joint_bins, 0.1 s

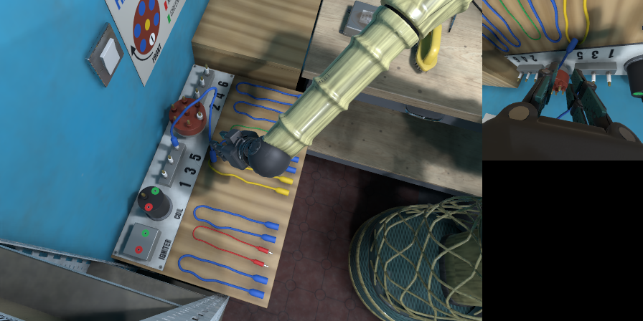R joints 125 12 36 92 -94 -59 112, 912 -124 153, 50 -38 -78, 61 79 0, 26. Torso joints 583. Camera 827 220 953, 4 -36 -93, -99 -15 2

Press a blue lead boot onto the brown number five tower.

127 128 129 127 130 127 128 59 128
